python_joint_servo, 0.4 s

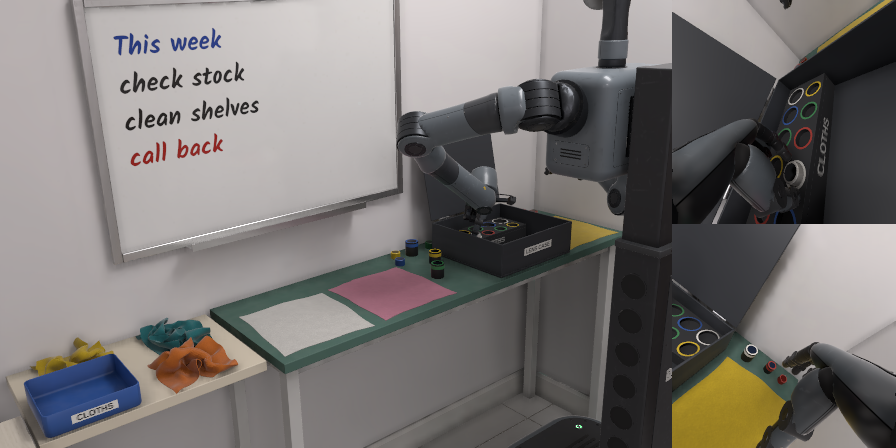R joints -2 -9 22 135 7 -95 -23, 423 -362 196, 0 0 -100, 100 0 0, 96, tips 17 -13 122, 29 106 123, 6 107 125, -18 107 121. L joints 67 47 -111 112 0 -44 83, 470 5 72, 19 9 -98, -70 71 -7, 23, tips 16 -18 123, 26 -71 126, 6 -45 63, -14 -43 56. Torso joints 718. Base. Camera -890 1463 740, 78 -54 -30, -58 -81 -5
right.servo_j([-0.033, -0.164, 0.381, 2.349, 0.121, -1.666, -0.394])
right.gripper.move(0.096)
right.move_thumb(0.017, -0.013, 0.122)
right.move_index(0.029, 0.106, 0.123)
right.move_middle(0.006, 0.107, 0.125)
right.move_ring(-0.018, 0.107, 0.121)
left.servo_j([1.171, 0.819, -1.945, 1.957, -0.007, -0.776, 1.452])
left.gripper.move(0.023)
left.move_thumb(0.016, -0.018, 0.123)
left.move_index(0.026, -0.071, 0.126)
left.move_middle(0.006, -0.045, 0.063)
left.move_ring(-0.014, -0.043, 0.056)
torso.move(0.718)
base.move(0.000, 0.000, 0.000)

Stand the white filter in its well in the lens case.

left.servo_j([1.211, 0.855, -1.937, 2.024, 0.040, -0.797, 1.427])
left.move_thumb(0.016, -0.019, 0.123)
left.move_index(0.026, -0.072, 0.125)
left.move_middle(0.006, -0.044, 0.067)
left.move_ring(-0.014, -0.042, 0.059)
